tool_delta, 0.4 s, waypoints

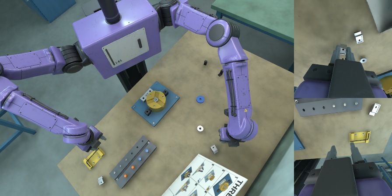R -341 768 145, 0 100 0, -61 0 -80, 47. L 238 842 156, -1 100 -1, -100 0 7, 22. Base. Camera 898, -14 90 42, 99 15 0

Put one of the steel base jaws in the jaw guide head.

R500500500 L435634460492497551491 B500500500
